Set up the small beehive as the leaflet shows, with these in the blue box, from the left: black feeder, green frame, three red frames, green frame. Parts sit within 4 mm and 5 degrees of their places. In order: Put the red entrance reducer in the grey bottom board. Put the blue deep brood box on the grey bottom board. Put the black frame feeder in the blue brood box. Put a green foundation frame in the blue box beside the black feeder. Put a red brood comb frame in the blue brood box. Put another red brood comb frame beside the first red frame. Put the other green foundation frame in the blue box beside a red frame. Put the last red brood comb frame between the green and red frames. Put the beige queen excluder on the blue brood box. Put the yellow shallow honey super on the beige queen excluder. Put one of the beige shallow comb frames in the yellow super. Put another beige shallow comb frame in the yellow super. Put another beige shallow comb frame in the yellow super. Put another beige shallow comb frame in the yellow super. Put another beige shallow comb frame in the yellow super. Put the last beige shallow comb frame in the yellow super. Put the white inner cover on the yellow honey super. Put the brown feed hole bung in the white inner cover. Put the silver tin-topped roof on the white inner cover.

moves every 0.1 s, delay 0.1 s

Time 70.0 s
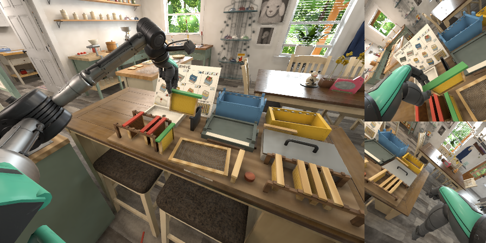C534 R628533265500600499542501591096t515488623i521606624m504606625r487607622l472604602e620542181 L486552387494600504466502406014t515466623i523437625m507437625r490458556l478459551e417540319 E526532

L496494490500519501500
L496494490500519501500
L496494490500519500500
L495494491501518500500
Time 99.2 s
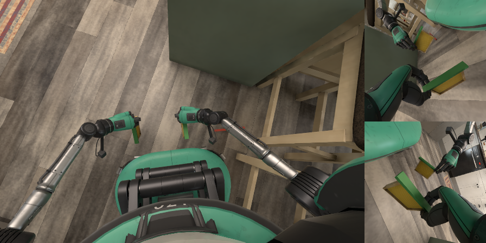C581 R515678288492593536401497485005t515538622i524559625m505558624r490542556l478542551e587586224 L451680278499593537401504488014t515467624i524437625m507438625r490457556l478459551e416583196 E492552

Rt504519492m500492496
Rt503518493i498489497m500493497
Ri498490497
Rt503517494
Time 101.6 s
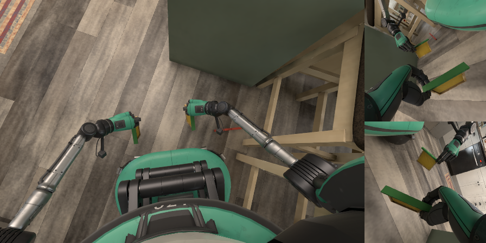C581 R525684297492593536401498485007t515536624i524560625m506556624r490541562l478540556e587586231 L451680278499593537401504488014t514467624i524438624m507437625r490457556l478459551e416583196 E492552

Rr500500499
Ri499496499l501501498
Rt500501500i499497500
Rl500501500
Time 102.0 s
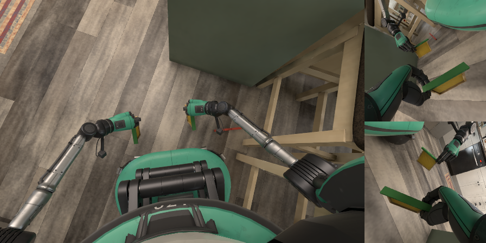C581 R525684297492593536401498485005t515537624i524559625m506556625r490541561l479540555e587586231 L451680278499593537401504488014t514467624i524438624m507437625r490457556l478459551e416583196 E492552

Rm500501500l500500501
Rt500501500r500500501
Ri500498499r500500502l500499501
Rt501500500l500499501
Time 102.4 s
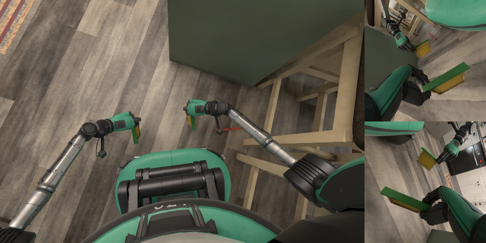C581 R525684297492593536401498485006t515536624i524559626m506556624r490541561l478540556e587586231 L451680278499593537401504488014t514467624i524438624m507437625r490457556l478459551e416583196 E492552

Rl501499502
Rt501505499i499497499m500499500
Rt501511496i498494498m500497498r500500499l501500499
Rt502517493i498490496m500494497r500500497l500500498 Lt503477491
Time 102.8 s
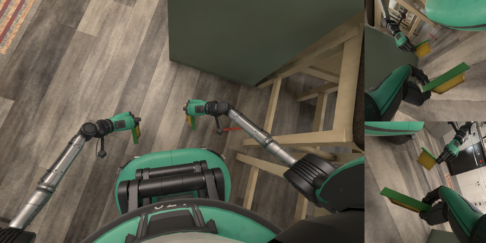C581 R525684297492593536401498485006t516537624i524559626m506556624r490541563l479539558e587586231 L451680278499593537401504488014t514467624i524438624m507437625r490457556l478459551e416583196 E492552

Rt501516493m500494497
Rt502515494i498489496r500500497l501501498
Rt502514495i497488496m500498499r500501497l501501498
Rl501501498
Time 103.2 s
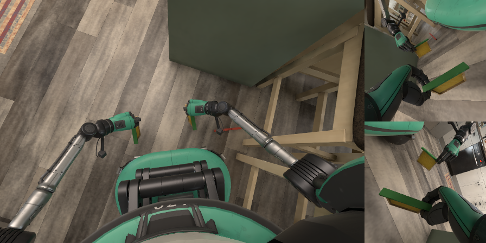C581 R525684297492593536401498485001t515540623i525559625m506552622r490541560l479540555e587586231 L451680278499593537401504488014t514467624i524438624m507437625r490457556l478459551e416583196 E492552

Rm500499500r500501497l500500498
hold
Rl500501498
hold
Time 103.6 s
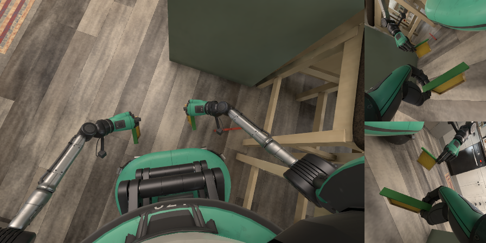C581 R525684297492593536401498485001t515540623i524559626m506552623r490542557l479541552e587586231 L451680278499593537401504488014t514467624i524438624m507437625r490457556l478459551e416583196 E492552

hold
R506508499500502496500 L500507502
R511518499499505491500 L500514505501499500500
R514524499499507488500 L501518507502499500500
R515526498499508487500 L500519507
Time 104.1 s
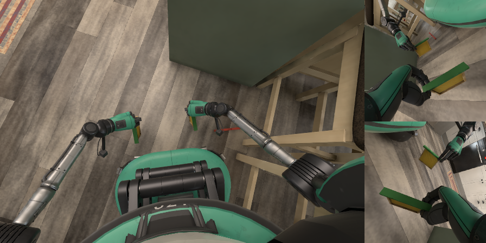C581 R528689297502594535401506490001t515540623i524559626m506552623r490542556l479541551e585587232 L451684280499593538401504487014t514467624i524438624m507437625r490457556l478459551e420586200 E492552

R518526498498508487500 L499519507502499500500
R520524499498507487500 L500519507
R524520498499506488500 L500520507501499501500
R528516496499504490500 L500519507502499501500
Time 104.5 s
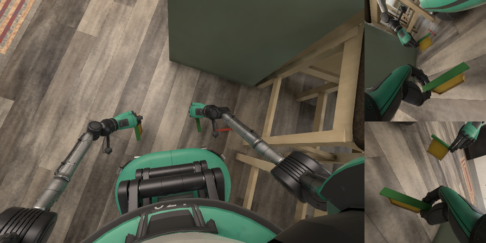C581 R537700296524592531403525501001t515540623i524559626m506552623r490542556l479541551e578590233 L451693283498592540401504486014t514467624i524438624m507437625r490457556l478459551e426589207 E492552

R531510496499503493500 L500516505
R532506497500502495500 L500512504501500500500t504476491
R534504496500501495500 L500506502
R534503496499500495500
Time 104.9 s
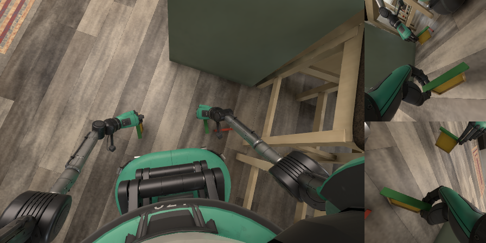C581 R552705295535589529407535504001t515540623i524559626m506552623r490542556l479541551e581589233 L451700286498591542401504485014t515467624i524438624m507437625r490457556l478459551e430591213 E492552

R533503496499500496500i497487495m500500501r500501499l500501500
R533503496500501496500
R534503496500501496500 L500500500
R533503497499501496500
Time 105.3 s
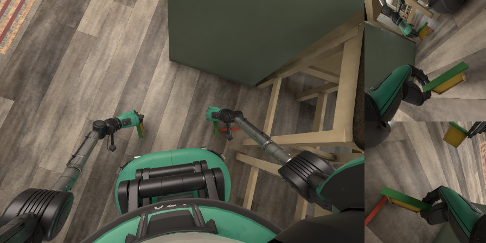C581 R566706293541587529409541505001t515539623i524559625m506552623r490543556l478542551e586587233 L451700286498591542401504485014t515467624i524438624m507438625r490457556l478459551e430591213 E492552

R533503497499501495500
R532503496499501495500
R526503497
R517502498500500498500
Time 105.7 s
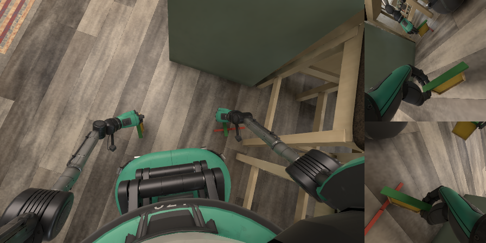C581 R580708292546584527412547506001t515539623i524559625m506552623r490543556l478542551e589585235 L451700286498591542401504485014t515467624i524438624m507438625r490457556l478459551e430591213 E492552

R510501499
hold
hold
hold
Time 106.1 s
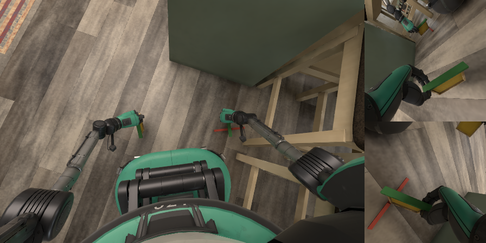C581 R584708292547584527412548506001t515539623i524559625m506552623r490543556l478542551e590585235 L451700286498591542401504485014t515467624i524438624m507438625r490457556l478459551e430591213 E492552

R502501499
R505502500
R505504500
R503504500
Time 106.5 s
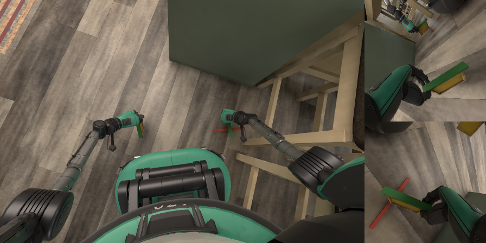C581 R585709292547584527412548506001t515539623i524559625m506552623r490543556l478542551e589585237 L451700286498591542401504485014t515467624i524438624m507438625r490457556l478459551e430591213 E492552

R501504500
R501504500
hold
hold
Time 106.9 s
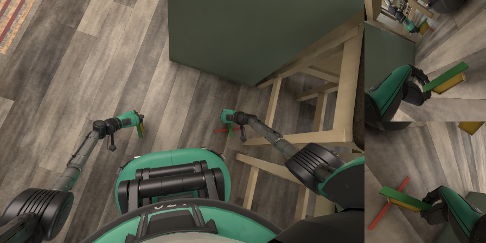C581 R586711291547584527412548505001t515539623i524559625m506552624r490543556l478542551e587586238 L451700286498591542401504485014t515467624i524438624m507438625r490457556l478459551e430591213 E492552

hold
hold
hold
L496493501500501495500
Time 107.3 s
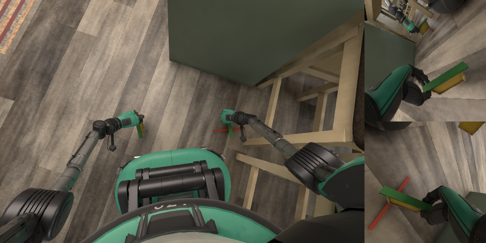C581 R586711291547584527412548506001t515539623i524559625m506552624r490543556l478542551e587586238 L451700286498591542401504485014t515467624i524438624m507438625r490457556l478459551e430591213 E492552

L491486502499503490500
L488482503499504487500
L489481503499504486500
L490484502499503488500
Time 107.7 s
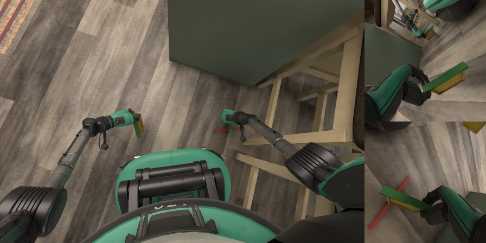C581 R586711291547584527412548506001t515539623i524559625m506552624r490543556l478542551e587586238 L447693286515590540403521490014t515467624i524438624m507438625r490457556l478459551e426590216 E492552

L493488502500502492500
L496494501500501496500
hold
hold
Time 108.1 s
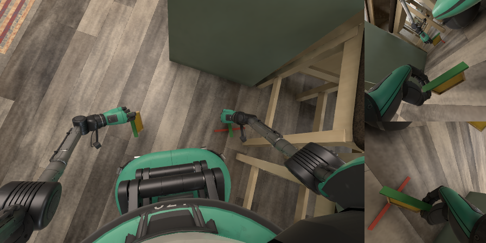C581 R586711291547584527412548506001t515539623i524559625m506552624r490543556l478542551e587586238 L445690287523589540404528492014t515467624i524438624m507438625r490457556l478459551e424589218 E492552

hold
Rt503514495i497486495m500501500 L500499500
hold
hold
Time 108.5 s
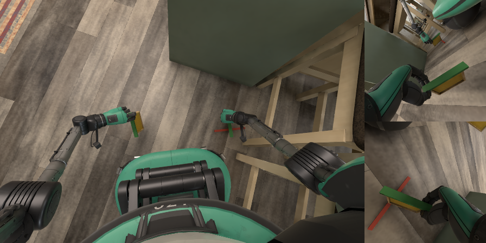C581 R586711291547584527412548506001t515539623i523559625m506552623r490543556l478542551e587586238 L445690287523589540404528492014t515467624i524438624m507438625r490457556l478459551e424589218 E492552

R498500501 Lt502476490m499510496
R496499502
R493499502
R491499501
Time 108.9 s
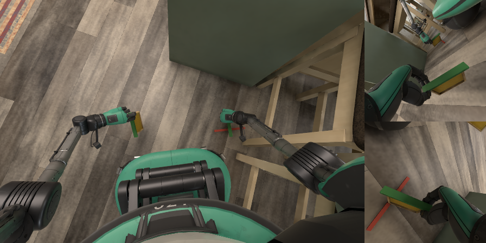C581 R584711292547584527412548506001t515539623i523559625m506553623r490543556l478542551e587586238 L445690287523589540404528492014t514467624i524438624m506437625r490457556l478459551e424589218 E492552

R488500500
R488500499
R487499499
R487499500
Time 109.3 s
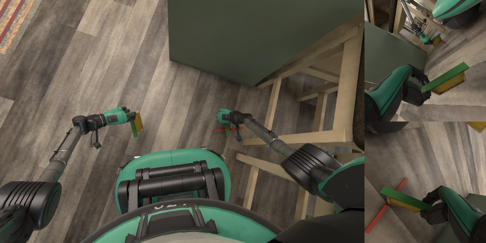C581 R579711292548584527412548506001t515539623i523559625m506553623r490543556l478542551e585587237 L445690287523589540404528492014t514467624i524438624m506437625r490457556l478459551e424589218 E492552

R487500500
R487500499
R487499499
R487499499
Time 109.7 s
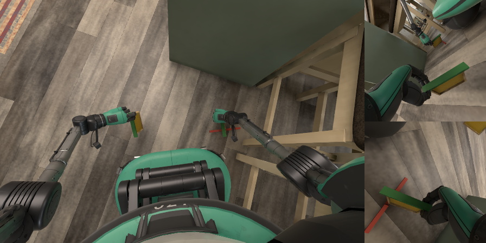C581 R573711292548584527413548506001t515539623i523559625m506553623r490543556l478542551e583588236 L445690287523589540404528492014t514467624i524438624m506437625r490457556l478459551e424589218 E492552

R488500499
R490500499
hold
hold
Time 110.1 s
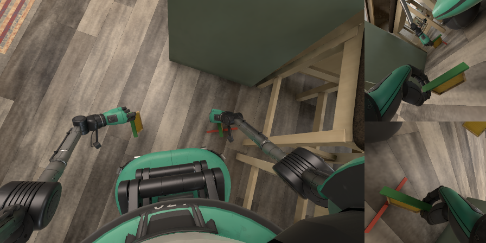C581 R570711291548584527413548506001t515539623i523559625m506553623r490543556l478542551e581588235 L445690287523589540404528492014t514467624i524438624m506437625r490457556l478459551e424589218 E492552

hold
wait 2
R493499499500500502500
R486498497500499504500
R483498496501499504500
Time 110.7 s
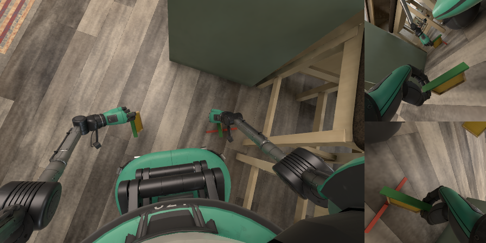C581 R567711291546585527412546505001t515539623i523559625m506553623r490543556l478542551e581588234 L445690287523589540404528492014t514467624i524438624m506437625r490457556l478459551e424589218 E492552

R483498495501499504500
R482498495500499505500
R483498495500499505500m501501502e498501495
R483497496501499505500
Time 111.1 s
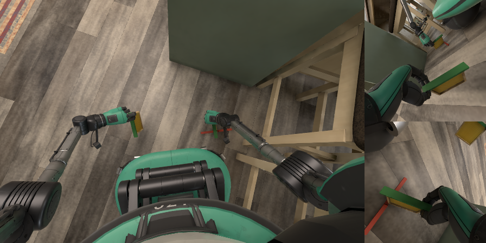C581 R560710289540587528409541504001t515539623i523559625m506553623r490543556l478542551e581589232 L445690287523589540404528492014t514467624i524438624m506437625r490457556l478459551e424589218 E492552

R482497496501499504500
R483498496501499504500
R482498495501499504500
R483498496501500503500 Lt504476491i498513495
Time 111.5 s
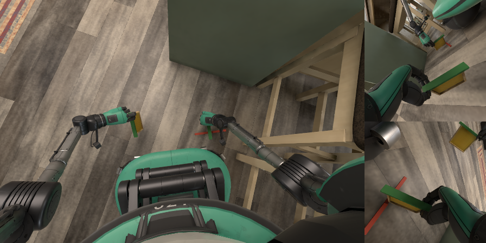C581 R552709287534589530406535503001t515539623i523559626m506552624r490543556l478542551e580589230 L445690287523589540404528492014t514467624i524438624m506437625r490457556l478459551e424589218 E492552

R482498496501500503500
R482498496501499504500
R483498496501499504500
R486498497501500503500
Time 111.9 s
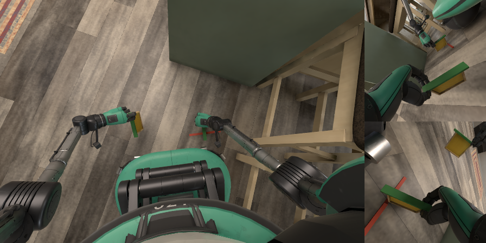C581 R544709285529590532405530503001t515539623i523559626m506552624r490543556l478542551e579590229 L445690287523589540404528492014t515467624i524438624m506437625r490457556l478459551e424589218 E492552

R488498497501500502500
R493499498
R498499499500500501500
R501497500
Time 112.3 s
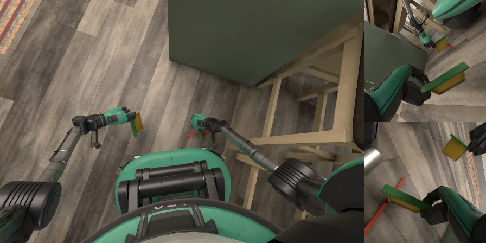C581 R540708285527591533404527503001t515539623i523559626m506552624r490543556l478542551e578590228 L445690287523589540404528492014t515467624i524438624m506437625r490457556l478459551e424589218 E492552

R502494501
R503494501
R503494503
R502495510502499500500
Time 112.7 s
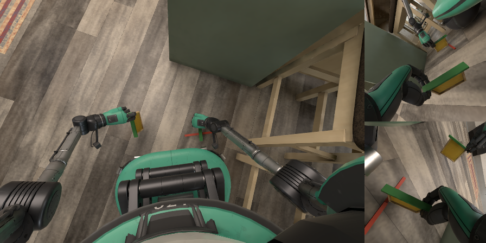C581 R541706285527591533404527503001t515539624i523559626m506552624r490543556l478542551e580589227 L445690287523589540404528492014t515467624i524438624m506437625r490457556l478459551e424589218 E492552

R502496516504499501500
R502497520505499502500
R502497520505499502500
R501497517505499501500
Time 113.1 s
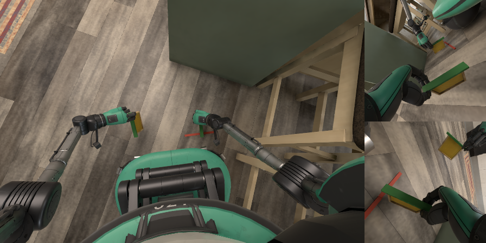C581 R541704292524589538403525503001t515539624i523559626m506552624r490543556l478542551e582589233 L445690287523589540404528492014t515467624i524438624m506437625r490457556l478459551e424589218 E492552

R501498511
R501499505
R500499502501500500500
hold
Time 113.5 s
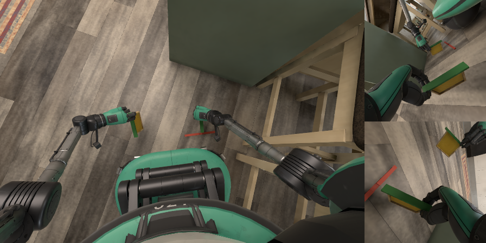C581 R542704297523588542403524503001t515539624i523559626m506552624r490543556l478542551e582588235 L445690287523589540404528492014t515467624i524438624m506437625r490457556l478459551e424589218 E492552

hold
hold
B496501500
B484504500
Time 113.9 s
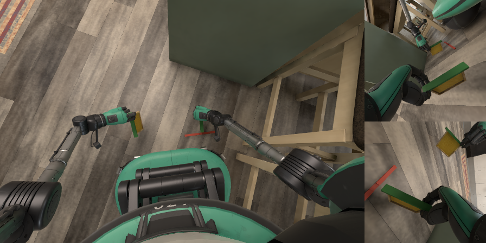C581 R541704296523588542403524504001t515539624i523559626m506552624r490543556l478542551e582588234 L445690287523589540404528492014t515467624i524438624m506437625r490457556l478459551e424589218 E492552

B470507500
B463508500
B468507500
B481504500
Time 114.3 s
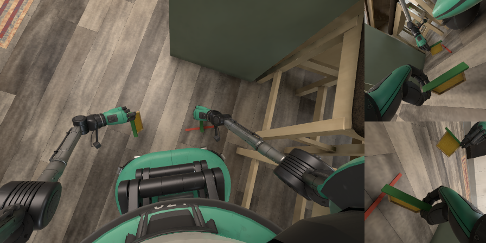C581 R542704297523587542403524504001t515539624i523559626m506552624r490543556l478542551e582589234 L445690287523589540404528492014t515467624i524438624m506437625r490457556l478459551e424589218 E492552

Rt501514495i498487495m500501500
hold
hold
hold
